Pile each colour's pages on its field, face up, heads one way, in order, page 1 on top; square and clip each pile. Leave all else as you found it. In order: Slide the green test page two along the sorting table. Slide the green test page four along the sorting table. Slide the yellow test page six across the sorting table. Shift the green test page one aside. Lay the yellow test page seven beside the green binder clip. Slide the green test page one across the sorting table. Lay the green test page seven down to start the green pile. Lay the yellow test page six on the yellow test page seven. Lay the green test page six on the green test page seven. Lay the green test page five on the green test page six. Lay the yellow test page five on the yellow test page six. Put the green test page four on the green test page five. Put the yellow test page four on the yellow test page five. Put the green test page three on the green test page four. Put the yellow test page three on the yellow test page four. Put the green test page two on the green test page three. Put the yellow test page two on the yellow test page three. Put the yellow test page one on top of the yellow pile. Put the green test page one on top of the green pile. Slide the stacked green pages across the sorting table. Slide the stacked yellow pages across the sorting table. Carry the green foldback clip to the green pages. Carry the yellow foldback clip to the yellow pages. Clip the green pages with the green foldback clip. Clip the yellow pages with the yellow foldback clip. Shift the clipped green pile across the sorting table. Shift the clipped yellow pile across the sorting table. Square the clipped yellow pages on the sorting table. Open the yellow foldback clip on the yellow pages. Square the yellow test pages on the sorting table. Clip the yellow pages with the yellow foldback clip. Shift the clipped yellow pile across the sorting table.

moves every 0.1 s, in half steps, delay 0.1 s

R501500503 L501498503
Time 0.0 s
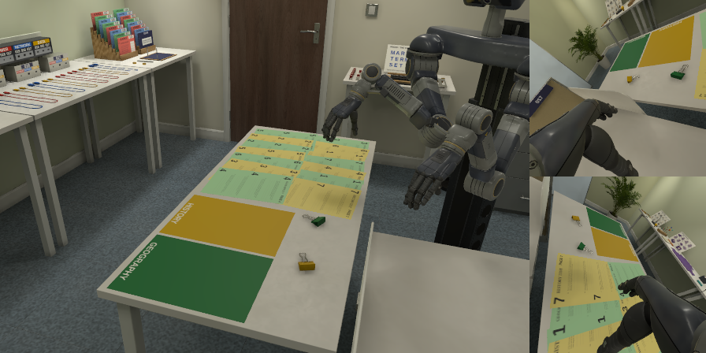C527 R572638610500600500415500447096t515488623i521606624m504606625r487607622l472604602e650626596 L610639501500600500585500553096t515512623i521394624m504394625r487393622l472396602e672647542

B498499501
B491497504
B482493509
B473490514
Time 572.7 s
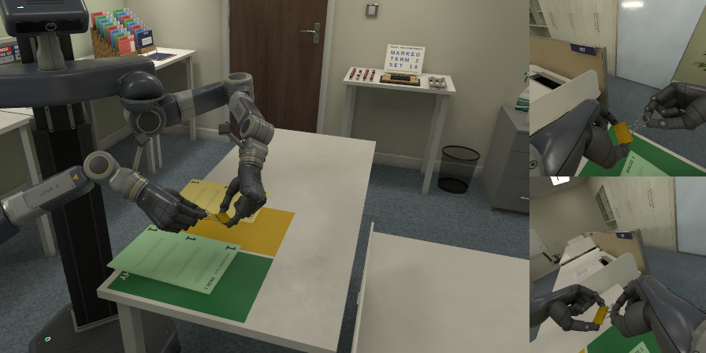C527 R468628454575553539546500411000t517541621i517553622m506544571r490540563l479540557e352631424 L481634461447579469450500587016t516474623i515432624m506455563r490457556l478458551e480590576

Rt500507498i501494498m500500497r500500497l500500498
Rt499495503i499505503m500500505r500500505l500499504
Rt499494502i499507502m500500505
Rt499495502i499507502m500500505
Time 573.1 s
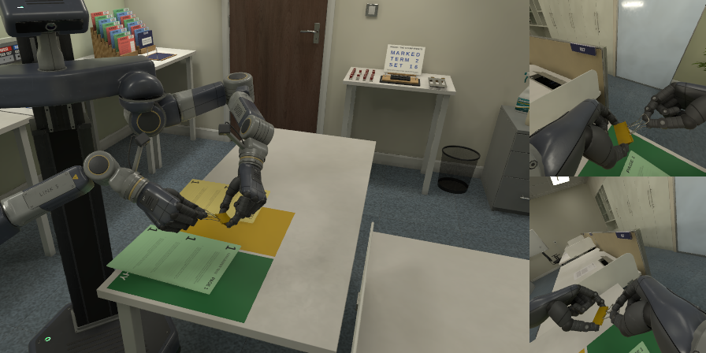C527 R468628454575553539546500411000t516540623i517555624m506543571r490540563l479539557e352631424 L481635461447579469450500587016t515474623i515432625m506455563r490457556l478458551e480590576

Rt499500500i500501500m500500501
Rt499506499i500494499m500500498r500500498l500500498
Rt500507498m500500497r500500497 L497498501
Ri501495499m500500497l501500497
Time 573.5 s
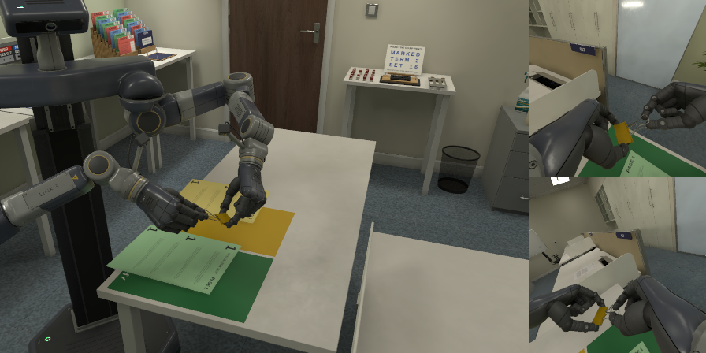C527 R468628454575553539546500411000t516539623i516555624m506544573r490540565l479539559e352631424 L481634461447579469450500587016t515474623i515432625m506455563r490457556l478458551e480590576

Rt499505499i500497499m500500497r500500497l501501497
Rt499506498i501495498m500500497r500500497
Rt499507498i501493498m500500497r500500497l500500498
Rt498495502i499503502m500499504r500501504l500499504
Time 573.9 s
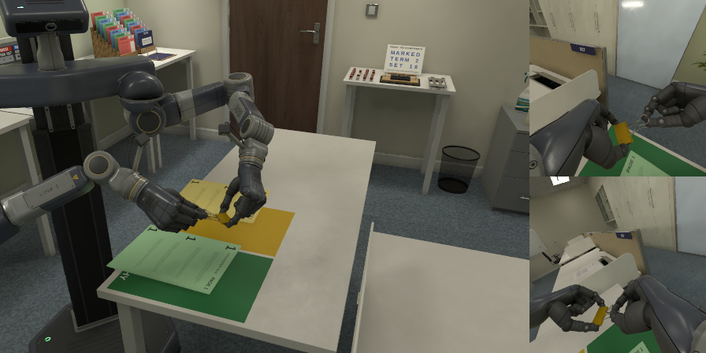C527 R468628454575553539546500411000t517542623i517554624m506544569r490540561l479540555e352631424 L481635461447579469450500587016t515474623i515432625m506455563r490457556l478458551e480590576

Rm500500505r500501504
Rt499495501m500500505
Rt499496500i500501500r500500502
R497498501t499496500 L497498501
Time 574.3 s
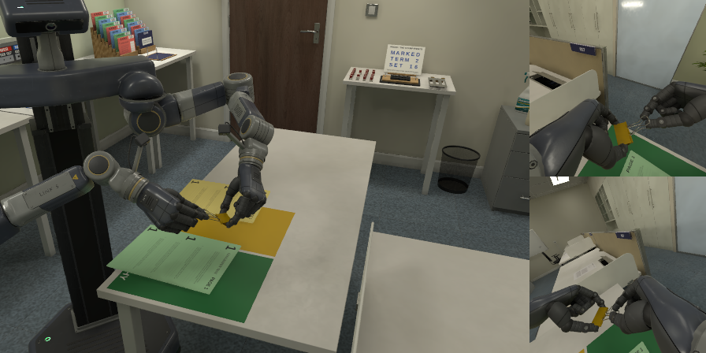C527 R468628454575553539546500411000t516539624i516557626m506543574r490541565l479539559e352631424 L481635461447579470451500587016t514474623i516432625m506455563r490457556l478458551e480590576

Rt498496501
hold
Rt498497501
hold
Lt504467488i505535485r500500499
Rt498499500 Lt503475492i504528490m500499498r500499498l500499499
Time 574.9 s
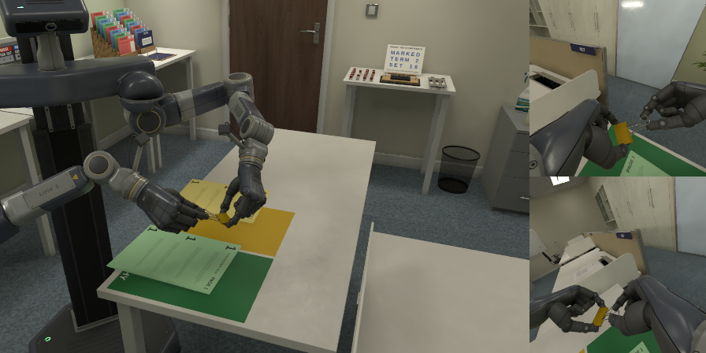C527 R468628454575553539546500411000t515536625i516557626m506543574r490541566l479539560e352631424 L481635461447579469450500587016t514474623i516432625m506455563r490457556l478458551e480590576

Lt502483496i502520494
R502494505498500499500 Lt503482495m500500499r500499500
R511484514496504500500t499501500 Lm500501501r500500501l500501501
R521478518496504500500
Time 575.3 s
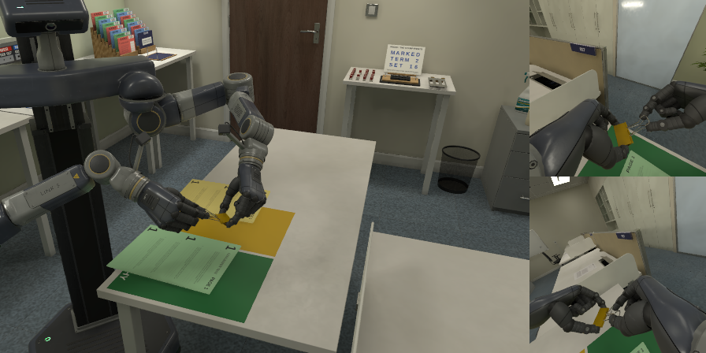C527 R468627455575554538545499411000t514535625i516557626m506543574r490541566l479539560e353630424 L481635461447579469450500587018t514476624i515433624m506454561r490456555l478457550e480590576

R525478518496502500500t501502500
R527484514497500503500
R528490515498500504500
R528498515498500504500e532480512
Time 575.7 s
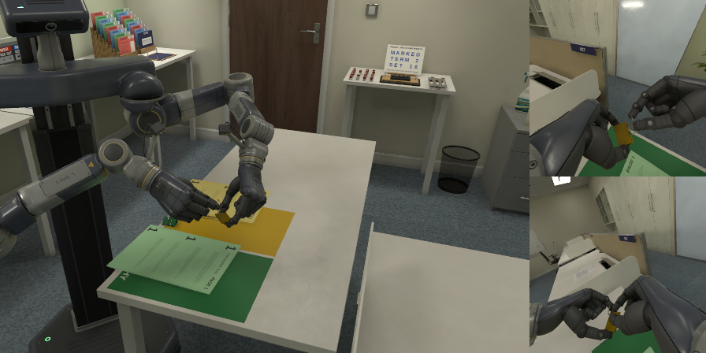C527 R475624458575556535544498410000t514537625i516557626m506543574r490541566l479539560e361626427 L481635461447579469450500587017t515476624i515433624m506455562r490456556l478458551e480590576

R528506517e527484512
R524514515499500502500
R522520514498500504500
R517526510498500504500
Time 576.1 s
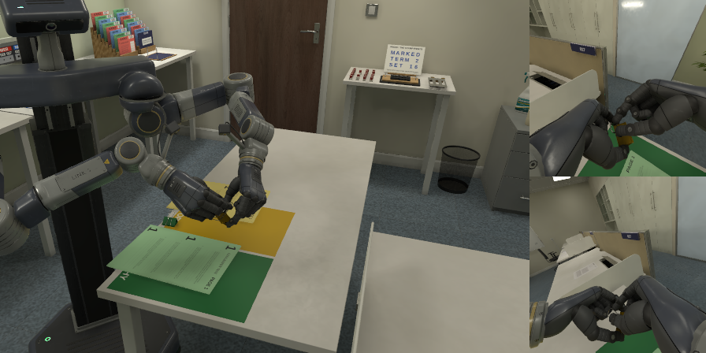C527 R481626461573558535544498410000t514537625i516557626m506543574r490541566l479539560e367623430 L481635461447579469450500587017t515476624i515433624m506455562r490456556l478458551e480590576

R513530506498502504500
R503516503 Lt503478494i503521493l501500500
R495484502 Lt504473492i504525491m500500501
R483462495 Lt505469490i505529489
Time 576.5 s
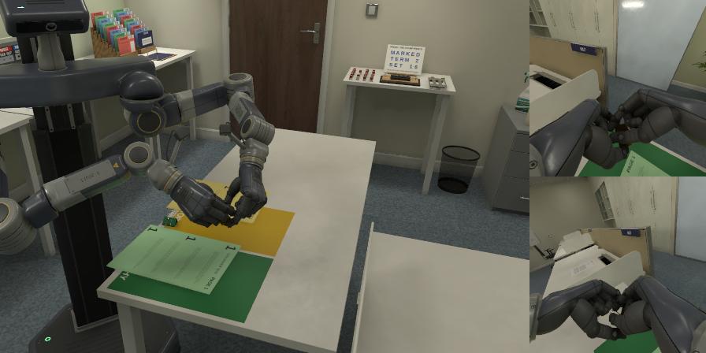C527 R483630462572561534544498410000t515537625i516556625m506543574r490541566l479539560e370624432 L481635461447579469450500587017t514476624i515433624m506455562r490456556l478458551e480590577

R472458490e485480480 Lt505465487i506533486
R462474483 Lt505463485i506535484
R456484481 Lt504467488i503531487
R466492487 Lt503475493i503524492m500500499r500500499l500499499
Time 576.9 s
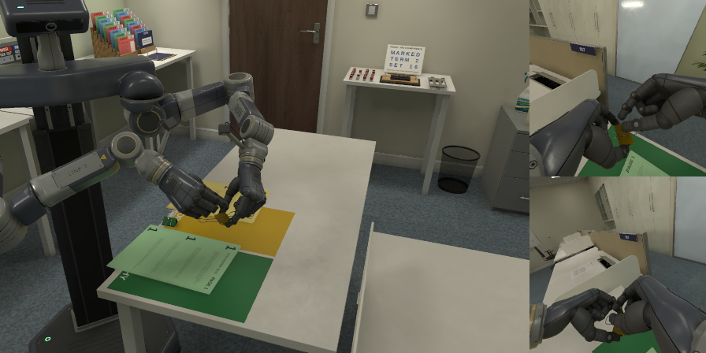C527 R477623459572560534544498410000t515537625i516557625m506543574r490541566l479539560e367621428 L481635461447579469450500587017t515475624i515433624m506455563r490456556l478458551e480590576

R485496495 Lt503481495i503518495
R496498500
Ll500501501
hold
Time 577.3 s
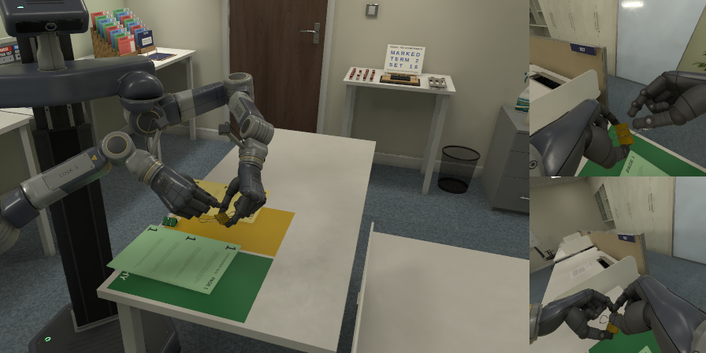C527 R474622458572560534544498410000t515537625i516557625m506543574r490541566l479539560e363622427 L481635461447579469450500587017t516476624i516433625m506455562r490456555l478457550e480590576

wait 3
Lm500502502r500502502
Lm499501507r499501508
Lm499500509r499501508
Lm500499509r499501509
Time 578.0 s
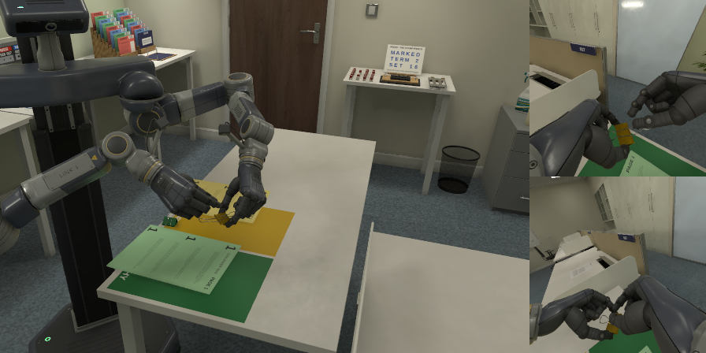C527 R474622458572560534544498410000t515537625i516557625m506543574r490541566l479539560e363622427 L481635461447579469450500587017t516476624i516433625m506456566r490458559l478458551e480590576

Lm500498510r500499509
Lm500499508r500499509
Lm500500507r500499509
Lm500501506r500500507
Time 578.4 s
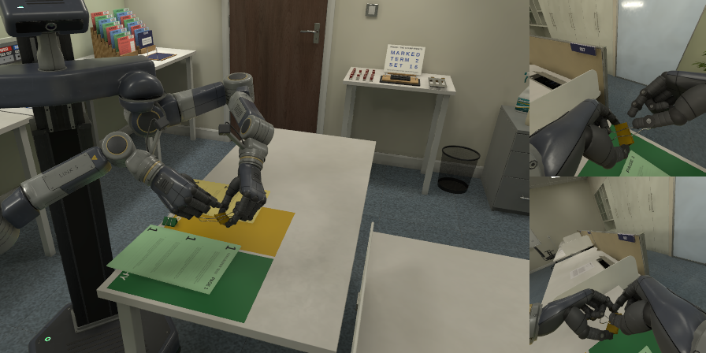C527 R474622458572560534544498410000t515537625i516557625m506543574r490541566l479539560e363622427 L481635461447579469450500587017t516476624i517433625m506455577r489457571l478458551e480590576

Lm500500507r500501506
hold
hold
R490504493503492503500
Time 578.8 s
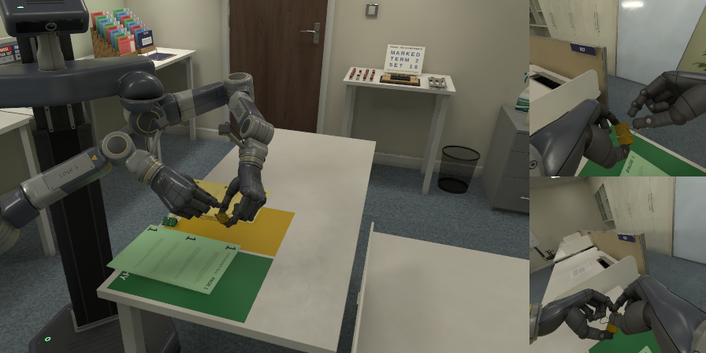C527 R474622458572560534544498410000t515537625i516557625m506543574r490541566l479539560e363622427 L481635461447579469450500587017t516476624i517432625m506457582r489458578l478458551e480590576

R480508485504486506500 Lm499502505r500501505
R477512483504490502500
R477514488503496497500 Lm499502505r500501505
R478518490503498497500 Lm500501506r500501505
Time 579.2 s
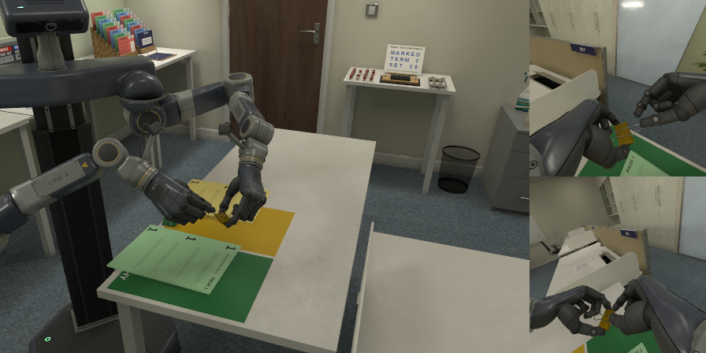C527 R471625455569561540550501413000t515537625i516557625m506543574r490541566l479539560e359624424 L481635461447579469450500587016t516476624i517432625m505459585r490460582l478458551e480590576

R480524491502500496500e471522496 Lm500500506r500501505
R483528495502500495500e472524499 Lm501498508r500501505
R488534497502500495500e477530503
R495536498502500496500 Lm500497508r500500505
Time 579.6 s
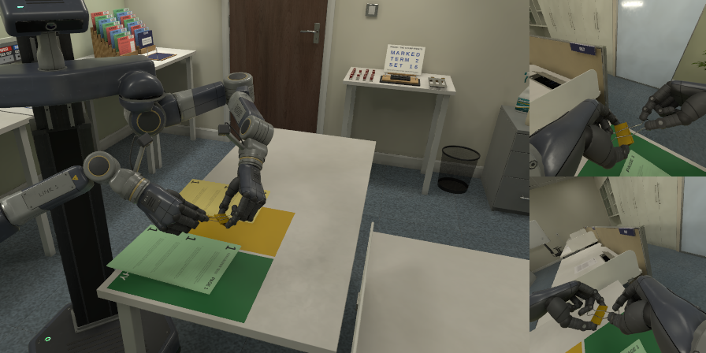C527 R467630454571557542550501414000t518537625i516557626m506543574r490541566l479539560e352629424 L481635461447579470451500587016t515477624i516432625m506461589r490461589l478458551e480590576

R499536502503500497500t496499499 Lm499496509r500500505
R506534507504500495500t497499499 Lm498494510r500500505
R511530509502502495500t497499499 Lt504481495m499492511r500499505
R517526512502502496500t497499500 Lm500491511r500499506
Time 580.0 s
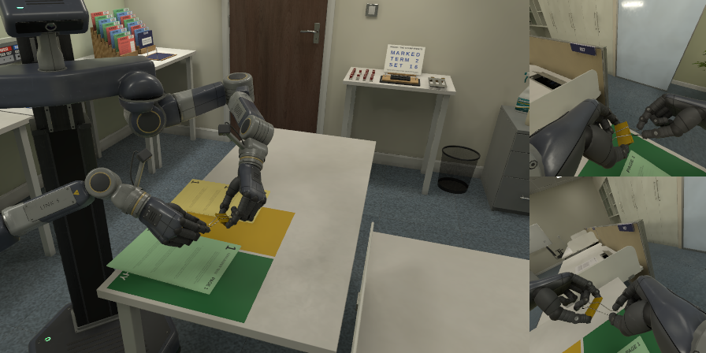C527 R468638454572554543550502414000t515537624i516557626m506543574r490541566l479539560e350636426 L481635461447579470450500587015t515476624i517431625m505460594r490461594l478458551e480590576

R520522513502500496500 Lm501490511r500499505
R523514517502500495500e517506512
R525508518502500495500t501500501
R526500520502500495500 Lm501506502r500498506
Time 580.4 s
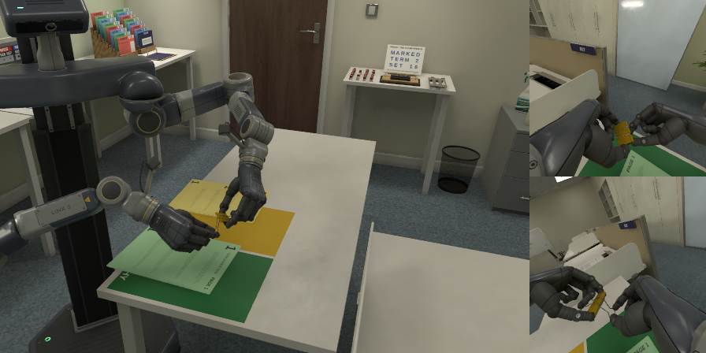C527 R474642457574551544550501413000t513536624i516558626m506543574r490541566l479539560e352639429 L481635461447579470450500587019t516476624i517431626m505453602r490460599l478458551e480590576

R521496518502500495500 Lm501509500
R497502501t501501500 Lm502509500r500498506
R472508485 Lt500481495m502509499r500497506
R456494476499500502500e464500482 Lm501506500r499495507
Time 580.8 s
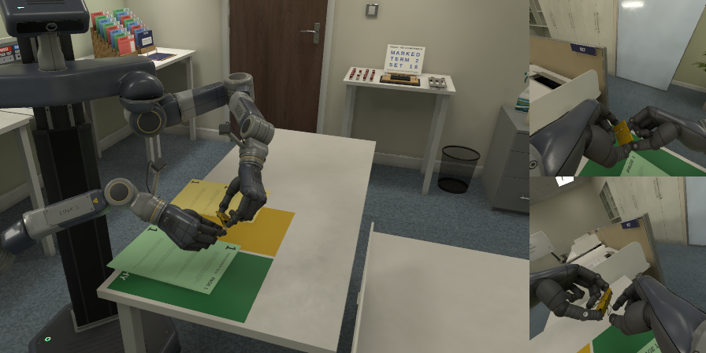C527 R476643459575548544550501413000t514537625i516557626m506543574r490541566l479539560e355641431 L481635461447579469450500587016t518477624i516432625m506460604r489460604l478458551e480590576

R453472473498500504500e466482472 Lt498480495m499502503r499493507
R454456475498500505500e474470471
R456448476495500507500e478464471
R456446476494498508500e479460469
